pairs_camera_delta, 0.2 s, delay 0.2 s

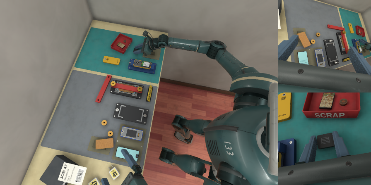R -20 -292 991, -78 6 63, 21 -91 35, 35. L -79 247 475, -52 -39 76, 55 -83 -6, 110. Base. Camera 841, 2 -35 -94

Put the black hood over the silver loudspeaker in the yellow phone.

R: position x=+1 y=-7 z=-22 grip=-35 | L: position x=+0 y=+0 z=+0 | base forward=+0 left=+0 turn_left=+0.0
